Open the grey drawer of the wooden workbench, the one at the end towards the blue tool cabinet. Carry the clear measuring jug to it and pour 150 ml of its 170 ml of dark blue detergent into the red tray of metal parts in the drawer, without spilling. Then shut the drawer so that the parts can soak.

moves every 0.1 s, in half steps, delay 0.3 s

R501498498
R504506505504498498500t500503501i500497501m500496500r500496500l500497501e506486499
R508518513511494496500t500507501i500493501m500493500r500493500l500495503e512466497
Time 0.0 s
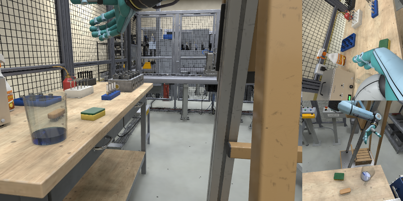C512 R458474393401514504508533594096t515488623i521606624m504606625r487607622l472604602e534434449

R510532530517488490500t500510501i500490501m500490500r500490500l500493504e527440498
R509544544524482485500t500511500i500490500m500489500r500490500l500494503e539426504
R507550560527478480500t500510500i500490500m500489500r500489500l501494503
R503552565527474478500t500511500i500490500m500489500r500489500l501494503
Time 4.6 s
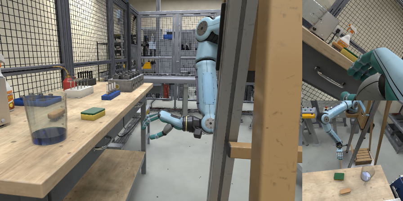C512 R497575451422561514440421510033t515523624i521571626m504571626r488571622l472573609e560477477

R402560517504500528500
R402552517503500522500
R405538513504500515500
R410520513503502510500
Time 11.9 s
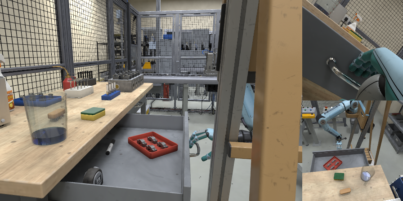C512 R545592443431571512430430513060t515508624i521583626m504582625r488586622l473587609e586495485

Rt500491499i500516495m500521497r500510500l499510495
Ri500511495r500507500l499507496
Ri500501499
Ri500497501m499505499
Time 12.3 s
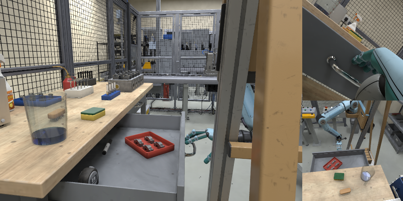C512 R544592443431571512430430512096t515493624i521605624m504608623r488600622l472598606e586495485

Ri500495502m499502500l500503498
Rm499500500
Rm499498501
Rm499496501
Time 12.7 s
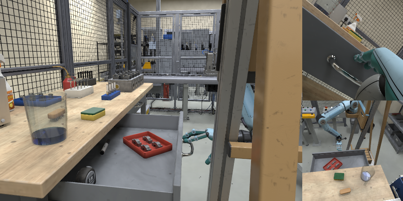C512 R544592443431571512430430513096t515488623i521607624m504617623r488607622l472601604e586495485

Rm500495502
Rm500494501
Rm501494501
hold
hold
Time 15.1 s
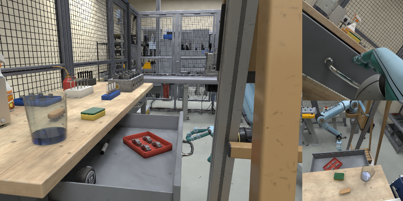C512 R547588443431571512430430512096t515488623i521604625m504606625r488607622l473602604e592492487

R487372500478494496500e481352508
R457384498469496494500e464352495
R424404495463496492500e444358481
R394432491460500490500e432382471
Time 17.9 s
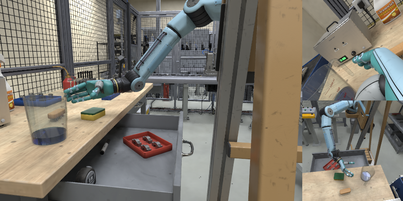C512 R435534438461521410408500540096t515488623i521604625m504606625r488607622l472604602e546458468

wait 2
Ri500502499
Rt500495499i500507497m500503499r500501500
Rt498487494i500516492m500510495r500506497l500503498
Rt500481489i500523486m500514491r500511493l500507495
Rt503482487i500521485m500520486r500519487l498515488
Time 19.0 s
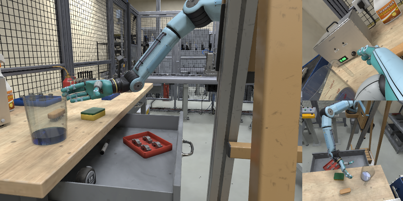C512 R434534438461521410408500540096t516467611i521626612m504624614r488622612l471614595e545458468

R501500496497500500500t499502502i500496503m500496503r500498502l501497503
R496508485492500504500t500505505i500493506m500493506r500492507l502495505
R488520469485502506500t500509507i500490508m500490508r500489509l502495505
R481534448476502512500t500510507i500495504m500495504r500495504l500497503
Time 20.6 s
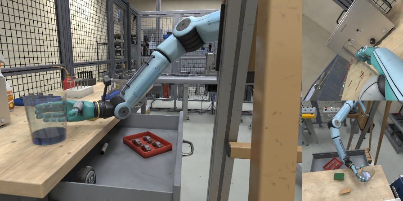C512 R422543410459496409409500541096t515476616i521617617m504618618r488619614l472615594e535481456

Rr500500501
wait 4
R503498500
hold
hold
hold
R501498496t500502501i500497502m500499501r500497502l500498502
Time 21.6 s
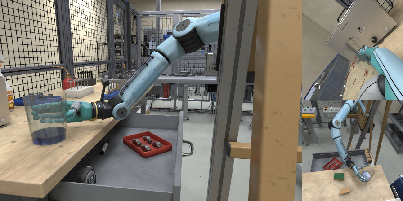C512 R421543408459496409409500541096t515476616i521618617m504618618r488619615l472615594e535482455

R499498492t500505502i500498501m500501500l500497502
Rt500515505i500492503m500497501
R499496494t500501501i500499501m500498502
Rt500505502i500496502m500498501r500497502l500498502
Rt500517505i500489504m500495501r500496502l500497503
Rt501528506i500484505m500493501
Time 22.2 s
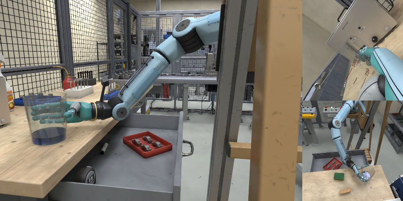C512 R421543408459496409409500541096t515479618i521616618m504618618r488616616l472613596e534482455

Rt501521505i500488504m500496501
Rt501517504m500497501r500498501l500498501
Rt501528504i500482505m500494501
Rt502537504i499478506m500491502
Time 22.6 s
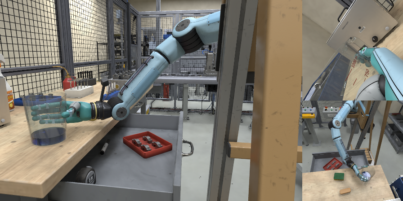C512 R421543407459496409409500541096t515485620i521613619m504613620r488612618l472610599e534482455

R503492500t502539504i499476507m500490503r500494502
R507480500t502540503i500475507m500490503l500498501
R512464501498502503500t502541503i500474507m500489503l500498502
R516448505496502505500
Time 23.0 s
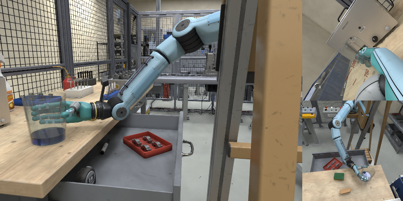C512 R421543407459496409409500541096t515486621i521613619m504612620r488612619l472608600e534482455

R518446503497502508500
R515452504l500497502
R512468501498500503500
hold
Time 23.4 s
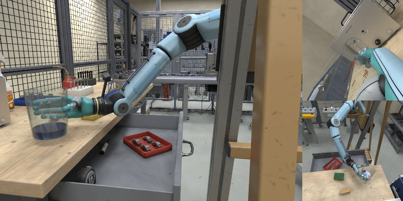C512 R423537408458494409409499542096t514485621i520612620m504610621r487610620l472607601e536479458

R503490500
hold
hold
hold
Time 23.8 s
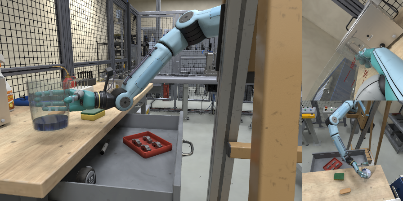C512 R424532409458492410409498542096t515486622i520612620m504611621r487610620l472606601e538475460

R512496507502504501500
R523496520503508502500
R540496537506516502500
R553494550509520502500
R571494566513528502500t500541502r500495502
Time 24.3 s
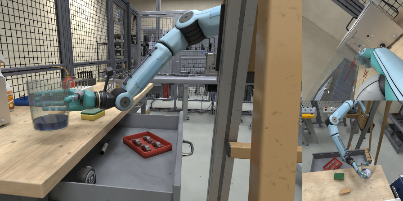C512 R424532409458492410410498543096t515486622i520612620m504611621r487610620l471606601e538475461

R582494577516532505500
R589494585519536504500
R591494586521536506500
R593494585522536507500t499540502r501494502l501497502
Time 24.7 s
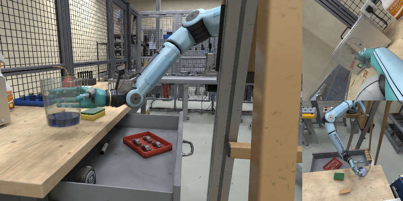C512 R432532418447496415415495553096t515486622i520612620m504611621r487610620l471606601e547472469

R593496585523536510500
R592496587522536511500
R592498587522538511500
R592496587520538513500
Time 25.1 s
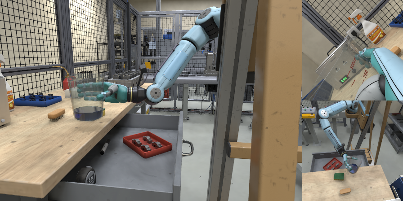C512 R448532434429504429430485570096t515486622i520612620m504611621r487610620l471606601e562468479

R592498587519538512500
R591502586518536513500
R589506585518536513500
R587510581519538512500
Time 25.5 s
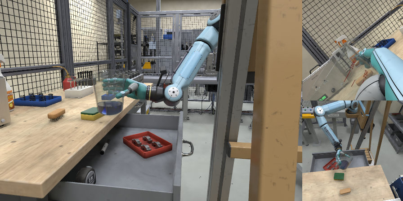C512 R464531450414508449449471581096t515486622i520612620m504610622r487609620l472605602e576468486

R587514578520538510500t498540502i501475506r500494502l500498501
R586518572518538509500
R582524567520538507500
R577530561522538504500
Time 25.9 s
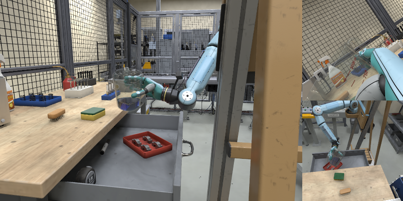C512 R479533467405506471471458586096t515486622i520612620m504610622r487609620l472605602e589472490

R571534556524538501500
R565540547525536496500
R560542540526536492500t496540502m501492501r501494502
R555544534527534490500
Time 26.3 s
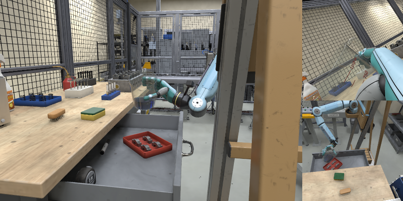C512 R494537481400504495493447584096t516485622i520611621m504610622r487609621l471605602e599479491

R553546530528532489500e524550491
R548544526530530487500e537558488
R545540524527526488500r500495501e545560486
R532530517523520490500e540550487
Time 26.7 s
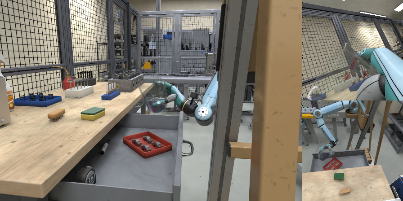C512 R505545490402507518509434574096t515485622i521611621m504610622r488609621l471605602e603487490

R522520511518514493500e530538490
R511508506e518522493
hold
R501498498
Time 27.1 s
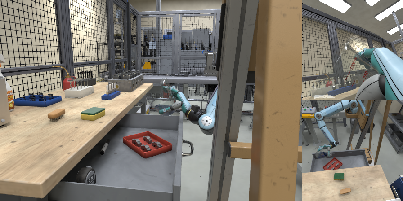C512 R514553495407510535515422561096t515485622i521611621m504610622r487609621l472605602e610497488

hold
hold
hold
hold
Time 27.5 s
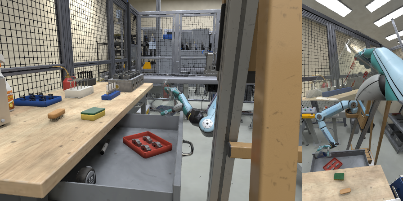C512 R515554496408510539515419557096t515485622i521611621m504610622r487609621l472605602e613500487

hold
Rt495539502r501494502
R500498497503500500500
hold
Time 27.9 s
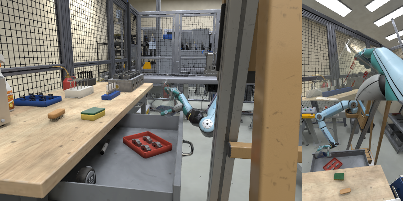C512 R515554496408510539515419557096t515485622i521611621m504610622r487609621l472605602e613500487

hold
hold
R498500496506500495500e511508498
R496504495513502490500e519516494
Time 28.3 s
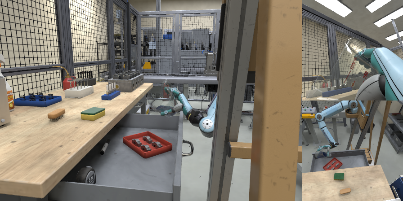C512 R515554496408510539515419556096t515485622i521611621m504610622r488609621l472605602e612500487

R498506493518502489500
R498508493518500489500
R498506493517500490500r500494501l500497502
R499504494513500492500t502545502i499473507m500485504r500492502
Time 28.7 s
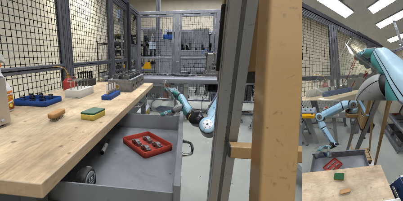C512 R514555496409511539513417554096t515485622i521611621m504610622r488609621l472605602e614501487

R499504494512500494500t502551503i499469508m500484504
R498504496512500494500
R496502495509500494500t500554503i500468507m500483503
R496500495508500496500i500470506r500494501l500498501
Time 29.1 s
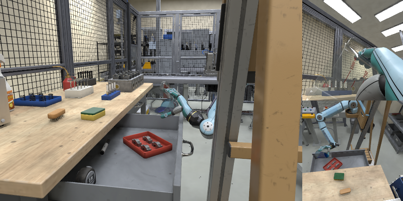C512 R514557495410512541508411545096t515485622i521611621m504610622r488609621l472604602e613502486

R499498494506500495500
R499498494508500496500
R501496496508500496500l500502499
R498498496507500498500
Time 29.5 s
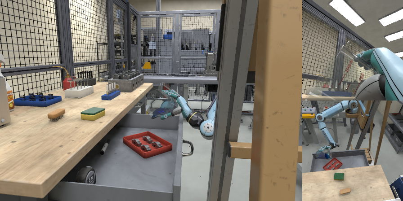C512 R514557494410513541505408540096t516484622i520608623m503606625r487605622l472601604e612502486

R498496496505500496500
R498496496505500496500l500498501
R499496494508500496500
R499496494508500496500
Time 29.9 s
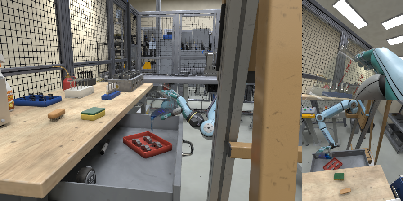C512 R514558494410513542503407536096t516484622i520608623m503605625r487604622l472602603e611501487

R499496494508500496500l500502499
R498496496507500498500
R498496496507500498500e506504499
R498496496508500496500l500498501e514508498
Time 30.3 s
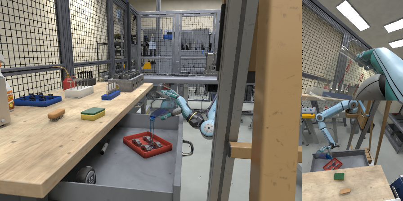C512 R513558493411514543501405532096t516484622i520608623m503605625r487604622l472600604e610500487

R499496494506500495500e521510498
R499496494506500495500e520508497
R499498494507500498500l500502499
R499498494507500498500
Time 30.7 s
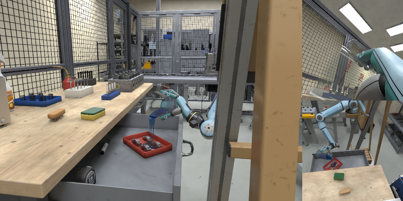C512 R513557493411514543499404529096t516484622i520608623m503605625r487604622l472602604e611501487

R498498496507500498500
R498496496505500496500l500498501
hold
hold
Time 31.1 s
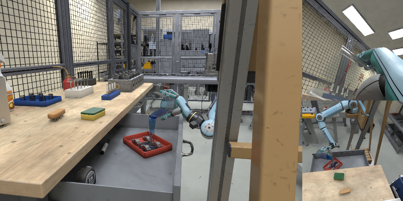C512 R513557492411514544497403525096t516484622i520608623m503605625r487604622l472602603e613502486

Rl500502499
R501498498
hold
Rl500498501
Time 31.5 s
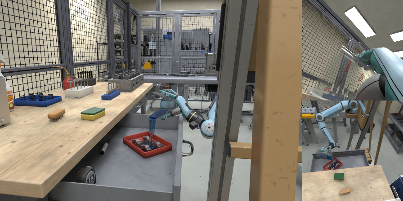C512 R512557492411514544496403523096t516484622i520608623m503605625r487604622l472600604e612501487

hold
hold
Rl500502499
hold
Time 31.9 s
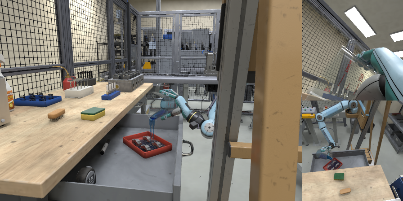C512 R512557492411514544496403523096t516484622i520608623m503605625r487604622l472602604e612501487

hold
Rl500498501
hold
hold
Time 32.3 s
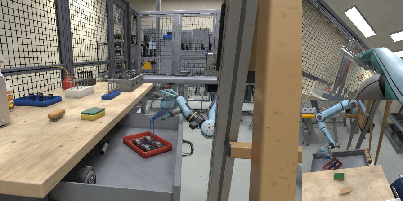C512 R512557492411514544496403523096t516484622i520608623m503605625r487604622l472602603e612501487

Rl500502499
hold
hold
Rl500498501
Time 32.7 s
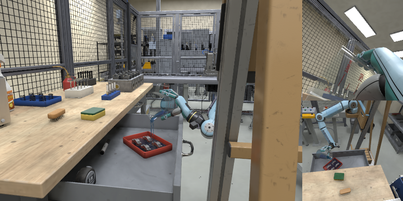C512 R512557492411514544496403523096t516484622i520608623m503605625r487604622l472600604e612501487

hold
hold
Rl500502499
hold
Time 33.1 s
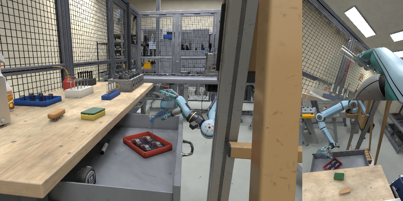C512 R512557492411514544496403523096t516484622i520608623m503605625r487604622l472603603e612501487

R502498501498500503500
R503498502494500505500l500498501
R504498505488500506500
R504498505487500508500
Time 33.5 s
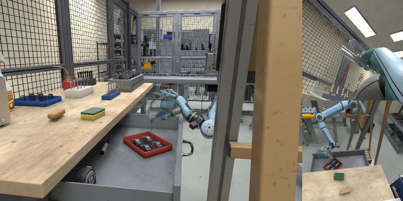C512 R512557492411514544496403523096t516484622i520608623m503605625r487604622l472602603e612501487

R504498505487500508500l500502499
R505498504490500507500
R503498502
Rl500498501
